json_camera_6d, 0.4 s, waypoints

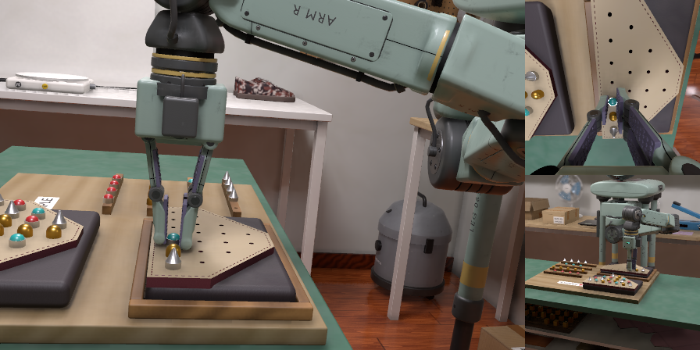R -91 52 595, -10 97 21, 99 7 13, 13. Camera 258, 9 -97 -21
{"arm": {"position": [-0.091, 0.052, 0.595], "rotation": [-0.109, -0.221, 0.969, 0.989, 0.069, 0.127], "gripper": 0.013}}

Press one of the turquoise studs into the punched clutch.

{"arm": {"position": [-0.092, 0.068, 0.598], "rotation": [-0.109, -0.223, 0.969, 0.990, 0.062, 0.126], "gripper": 0.000}}
